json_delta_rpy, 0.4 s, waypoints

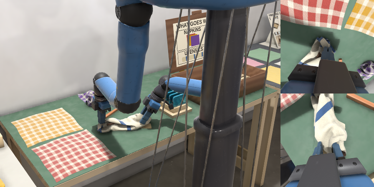R 396 -42 838, 24 47 -85, 89 -45 0, 35. L 493 135 847, 11 1 -99, 99 0 11, 2. Base. Camera -818 840 1678, 74 -53 -42, -59 -81 -1

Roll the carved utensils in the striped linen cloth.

{"right": {"position": {"x": -13.3, "y": -20.5, "z": 3.1}, "rotation": {"roll": -0.3, "pitch": 0.2, "yaw": 0.1}, "grip": 0.42}, "left": {"position": {"x": -0.2, "y": 0.3, "z": -0.4}, "grip": 0.03}, "base": {"forward": 0.0, "left": -0.3, "turn_left": 0.0}}
